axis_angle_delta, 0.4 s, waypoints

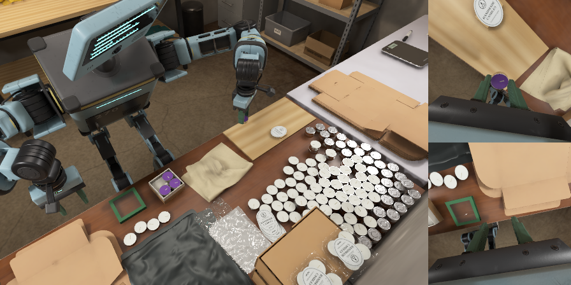R 464 -274 122, 0 -1 -100, 1 -100 1, 50. L 461 356 91, -1 1 -100, 46 -89 -1, 36. Base. Camera 988 -159 789, -53 38 -76, 60 80 -2

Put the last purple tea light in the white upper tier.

right position: 0.0 0.0 -0.1
left position: 1.1 -15.7 -0.1; rotation: -0.99 0.09 -0.05 0.5; gripper: 3.1
